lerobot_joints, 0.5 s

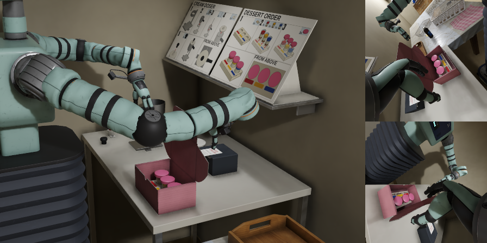R joints 48 52 -31 65 159 -125 -60, 475 -278 254, 4 30 -95, -48 84 25, 62, tips 13 1 104, 18 76 105, 3 77 105. L joints 64 51 -62 112 100 -69 13, 407 59 253, 0 6 -100, -23 97 6, 59, tips 12 -4 105, 18 -75 105, 4 -75 105. Torso joints 378. Base. Camera -151 -1417 765, 41 85 -33, 90 -44 1
{"right_j1.pos": 48.4, "right_j2.pos": 52.0, "right_j3.pos": -30.7, "right_j4.pos": 65.2, "right_j5.pos": 159.2, "right_j6.pos": -124.6, "right_j7.pos": -59.5, "right_grip.pos": 77, "right_thumb_x.pos": 12.5, "right_thumb_y.pos": 1.4, "right_thumb_z.pos": 104.5, "right_index_x.pos": 18.0, "right_index_y.pos": 76.3, "right_index_z.pos": 105.4, "right_middle_x.pos": 3.5, "right_middle_y.pos": 76.6, "right_middle_z.pos": 105.1, "left_j1.pos": 64.4, "left_j2.pos": 51.2, "left_j3.pos": -62.4, "left_j4.pos": 112.4, "left_j5.pos": 100.4, "left_j6.pos": -69.2, "left_j7.pos": 13.0, "left_grip.pos": 73, "left_thumb_x.pos": 12.4, "left_thumb_y.pos": -3.8, "left_thumb_z.pos": 104.7, "left_index_x.pos": 18.0, "left_index_y.pos": -74.9, "left_index_z.pos": 105.5, "left_middle_x.pos": 3.6, "left_middle_y.pos": -75.1, "left_middle_z.pos": 105.3, "t1.pos": 377.9, "forward.pos": 0.0, "left.pos": 0.0, "turn_left.pos": 0.0}

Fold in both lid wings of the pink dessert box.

{"right_j1.pos": 48.4, "right_j2.pos": 52.0, "right_j3.pos": -30.7, "right_j4.pos": 65.2, "right_j5.pos": 159.2, "right_j6.pos": -124.6, "right_j7.pos": -59.5, "right_grip.pos": 77, "right_thumb_x.pos": 12.5, "right_thumb_y.pos": 1.5, "right_thumb_z.pos": 104.5, "right_index_x.pos": 18.0, "right_index_y.pos": 76.1, "right_index_z.pos": 105.4, "right_middle_x.pos": 3.4, "right_middle_y.pos": 77.2, "right_middle_z.pos": 105.0, "left_j1.pos": 59.6, "left_j2.pos": 44.2, "left_j3.pos": -53.6, "left_j4.pos": 93.6, "left_j5.pos": 124.3, "left_j6.pos": -74.3, "left_j7.pos": -33.9, "left_grip.pos": 73, "left_thumb_x.pos": 12.5, "left_thumb_y.pos": -3.6, "left_thumb_z.pos": 104.7, "left_index_x.pos": 18.0, "left_index_y.pos": -75.0, "left_index_z.pos": 105.4, "left_middle_x.pos": 3.6, "left_middle_y.pos": -75.5, "left_middle_z.pos": 105.3, "t1.pos": 377.9, "forward.pos": 0.1, "left.pos": 0.1, "turn_left.pos": 0.0}
